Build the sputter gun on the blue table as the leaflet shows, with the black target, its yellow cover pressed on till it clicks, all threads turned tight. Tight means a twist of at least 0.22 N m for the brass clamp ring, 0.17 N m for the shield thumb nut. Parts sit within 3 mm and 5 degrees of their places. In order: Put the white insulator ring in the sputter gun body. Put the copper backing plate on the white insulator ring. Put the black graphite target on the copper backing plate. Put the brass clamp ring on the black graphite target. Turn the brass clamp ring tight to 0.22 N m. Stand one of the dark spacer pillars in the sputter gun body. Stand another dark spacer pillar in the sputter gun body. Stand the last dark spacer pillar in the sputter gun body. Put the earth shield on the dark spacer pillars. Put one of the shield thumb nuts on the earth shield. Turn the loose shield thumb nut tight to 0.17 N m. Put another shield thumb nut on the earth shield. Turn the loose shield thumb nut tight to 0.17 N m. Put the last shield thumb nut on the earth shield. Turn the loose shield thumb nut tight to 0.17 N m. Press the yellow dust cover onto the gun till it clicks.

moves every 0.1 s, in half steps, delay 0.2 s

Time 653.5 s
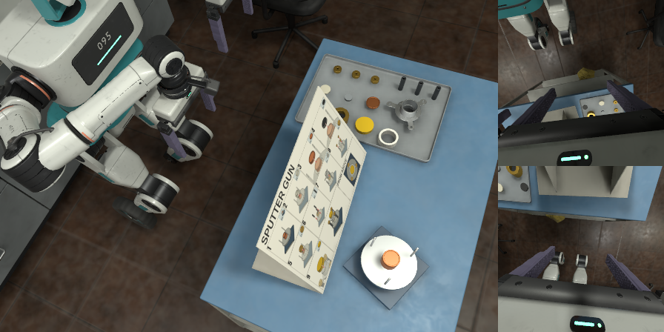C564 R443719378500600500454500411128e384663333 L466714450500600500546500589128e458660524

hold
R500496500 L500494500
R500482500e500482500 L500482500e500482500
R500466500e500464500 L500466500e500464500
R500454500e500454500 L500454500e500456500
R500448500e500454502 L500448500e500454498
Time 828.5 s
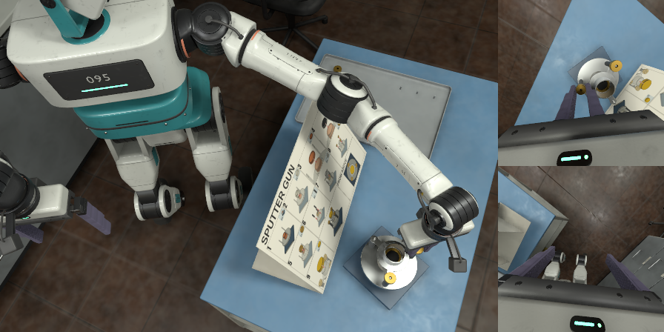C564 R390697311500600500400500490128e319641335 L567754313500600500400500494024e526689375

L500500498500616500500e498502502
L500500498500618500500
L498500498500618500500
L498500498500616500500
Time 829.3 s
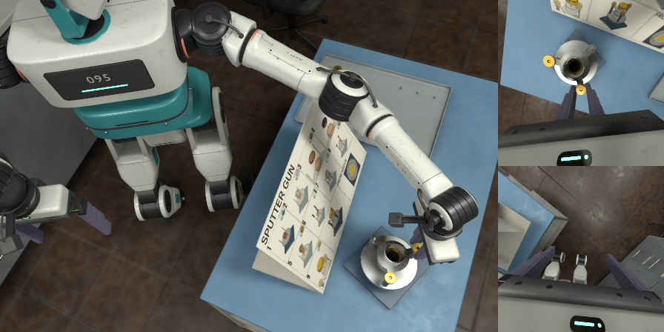C564 R390697311500600500400500490128e319641335 L568754313500600500512500599024e526687376

L498500500500568500507
L498500500500524500500
hold
L502500502500492500500
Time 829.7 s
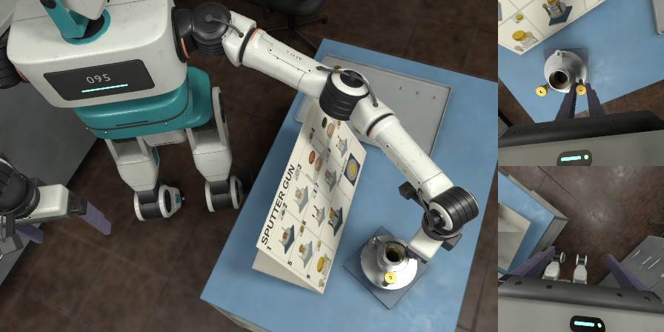C564 R390697311500600500400500490128e319641335 L567754313500600500569500573028e527687376

L502500502500450500500
L500500500500406502500
L500500500500388502500
L500500500500384500500
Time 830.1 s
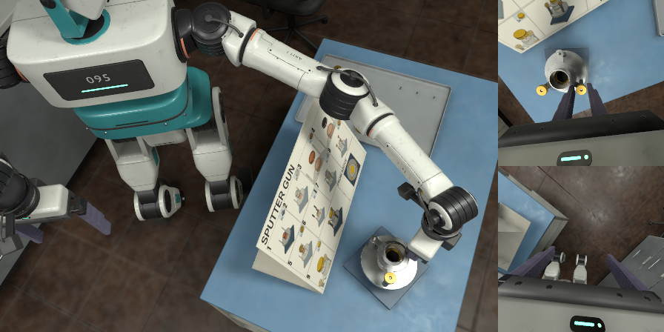C564 R390697311500600500400500490128e319641335 L567754313500600500549500587031e527687376

L500500500500384500500
L500500500500384500500e498510498
L500500500500384500500
L500500500500384500500
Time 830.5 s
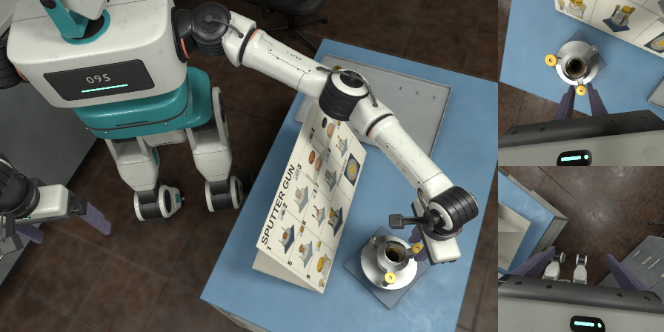C564 R390697311500600500400500490128e319641335 L567754313500600500475500597031e527687376

L500500500500382500500
L500500500500382500500
L500500500500384500500
L500500500500384500500
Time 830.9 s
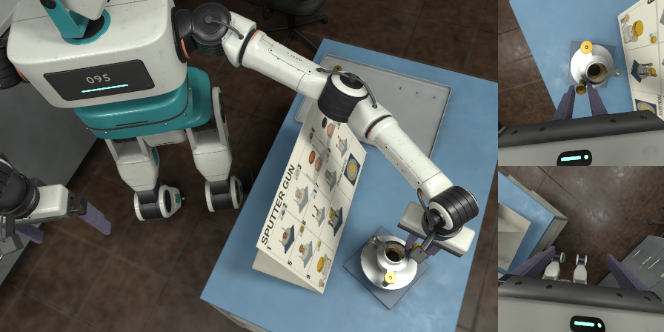C564 R390697311500600500400500490128e319641335 L567754313500600500405500532031e526689376

L500500500500384500500
L500500500500384500500
L500500500500384500500
L500500500500384500500
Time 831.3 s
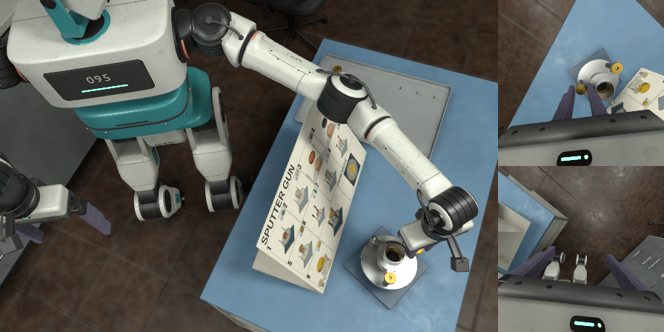C564 R390697311500600500400500490128e319641335 L567754313500600500414500448031e526690375

L500500500500384500500
L500500500500384500500e495510495
L500500500500384500500
L500502500500384500500
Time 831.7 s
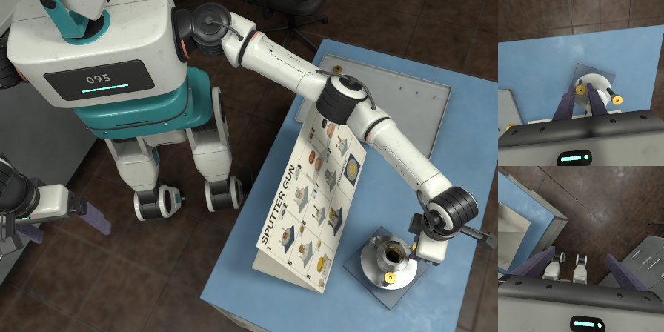C564 R390697311500600500400500490128e319642335 L567753313500600500485500401031e525691375

L500500500500384500500
L500500500500390500482
L500500500500432500500
L500500502502476500500
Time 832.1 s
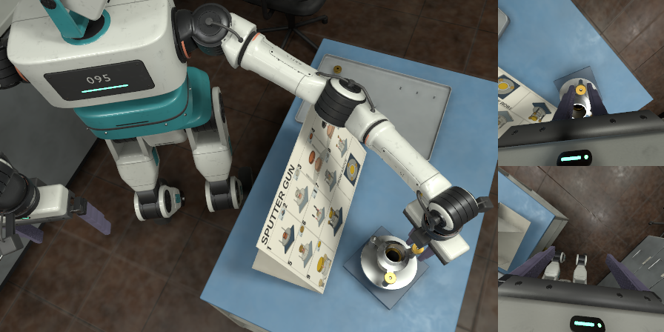C564 R390697311500600500400500490128e319642335 L567754313500600500566500425031e525692375

hold
L500500500500500500500
hold
L500500500500508500500
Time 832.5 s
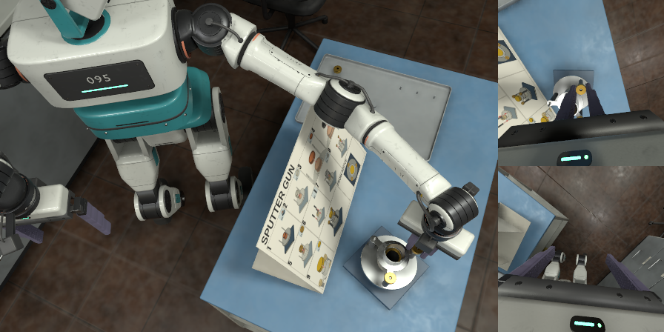C564 R390697311500600500400500490128e319642335 L567754313500600500579500439024e525692374

L500500500500548500500
L500500500500592500500
L500500500500614500500
L500500500500616500500
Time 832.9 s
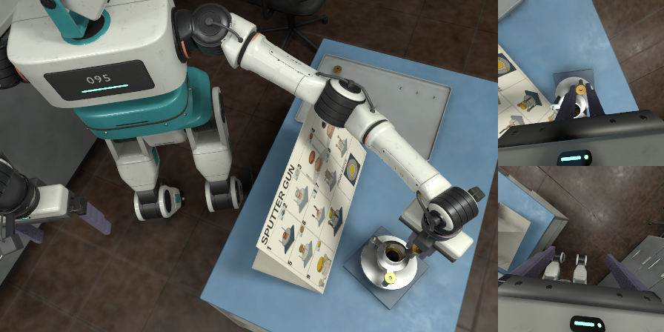C564 R390697311500600500400500490128e319642335 L567754313500600500554500416024e525691375

L500500500500616500500
L500500500500616500500
L500500500500616500500
L500500500500616500500
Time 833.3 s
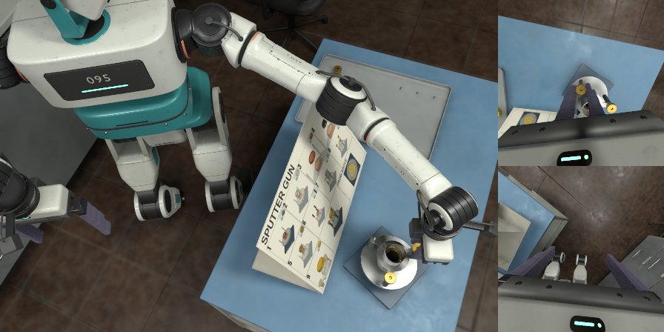C564 R390697311500600500400500490128e319642335 L567754313500600500470500405024e526690375

L500500500500618500500
L500500498500618500500
L500500498500616500500
L500500498500616500500
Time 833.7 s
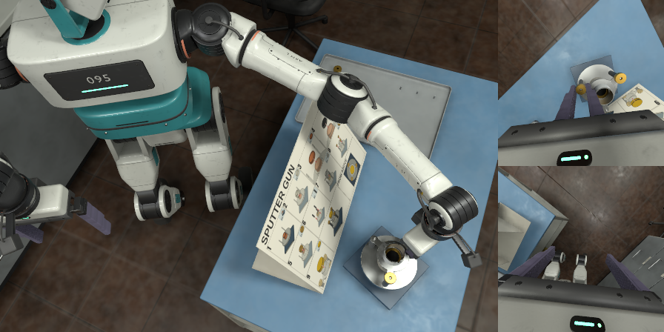C564 R390697311500600500400500490128e319642335 L567754313500600500407500463024e526689376

L500500500500616500500
L500500500500616500500
L500500500500616500500
L500500500500618500500e498504498
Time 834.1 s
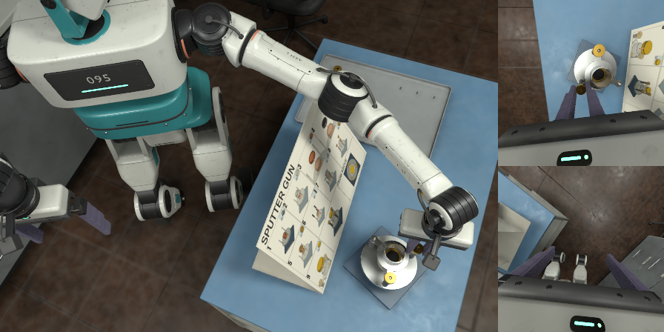C564 R390697311500600500400500490128e319642335 L567754313500600500412500547024e527688376

L500500500500618500500
L500500500500616500500
L500500500500608500500
L500500500500602500500
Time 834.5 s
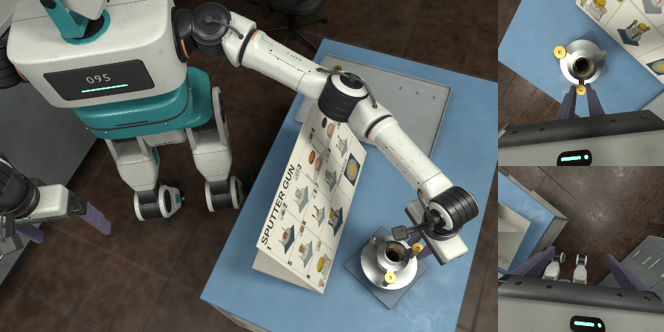C564 R390697311500600500400500490128e319641335 L567754313500600500480500598024e526688376

L500500500500594500500
L500500500500584500500
L500500500500570500500
L500500500500556500500
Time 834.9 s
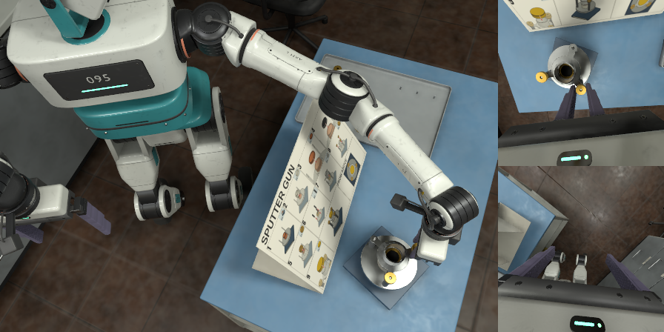C564 R390697311500600500400500490128e319641335 L567754313500600500547500588025e527688376

L500500500500532500500
L500500500500512500500
hold
hold
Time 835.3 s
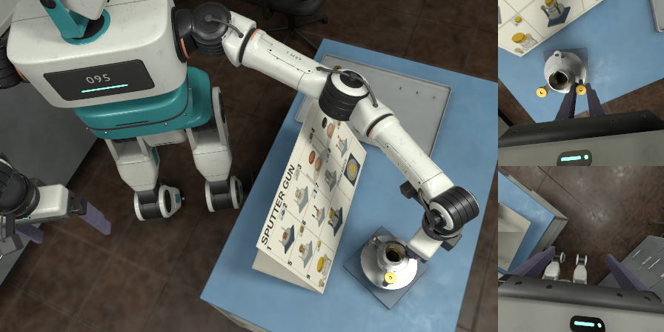C564 R390697311500600500400500490128e319641335 L567754313500600500568500573024e527687376

L500500500500500500510
L500500500500500500508
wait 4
L500498500
L500484500
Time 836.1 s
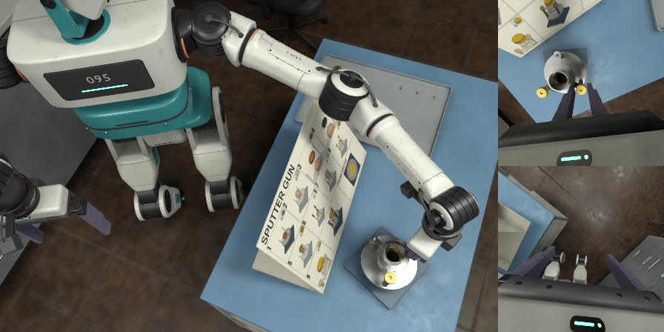C564 R390697311500600500400500490128e319641335 L567754313500600500568500573032e527687376

L499466506500498500500
L496448533500482500500
L493444563500466500513
L493472595500450500500
